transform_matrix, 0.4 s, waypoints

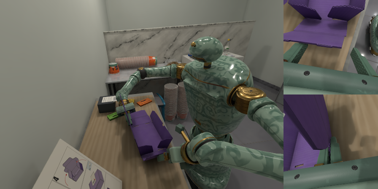R 630 -50 52, 6 91 -40, 98 -12 -14, 3. L 547 252 71, 14 -58 -80, -96 13 -27, 95. Base. Camera 768 559 567, -30 -83 -47, -92 38 -6
right matrix: 0.179 0.982 0.058 0.630 0.384 -0.124 0.915 -0.050 0.906 -0.141 -0.399 0.052; gripper: 0.003
left matrix: -0.259 -0.955 0.143 0.547 -0.801 0.130 -0.584 0.252 0.539 -0.266 -0.799 0.071; gripper: 0.095
base: 0.000 0.000 0.000

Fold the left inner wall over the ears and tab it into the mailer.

right matrix: 0.179 0.981 0.076 0.631 0.399 -0.143 0.906 -0.048 0.899 -0.132 -0.417 0.049; gripper: 0.000
left matrix: -0.235 -0.906 0.352 0.521 -0.892 0.057 -0.449 0.191 0.386 -0.420 -0.821 0.091; gripper: 0.110
